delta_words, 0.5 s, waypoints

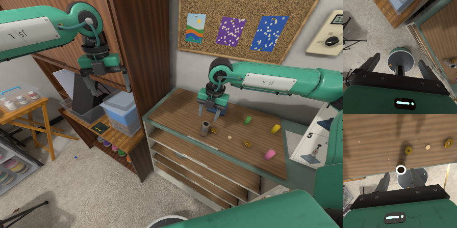R 164 378 398, 1 100 2, 87 0 -50, 59. L -223 242 396, 0 100 0, 98 0 20, 110. Base. Camera 1381, 0 68 74, 100 0 0

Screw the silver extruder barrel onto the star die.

R left 3 down 12 near 6 tipaway 0 L right 0 B500500500
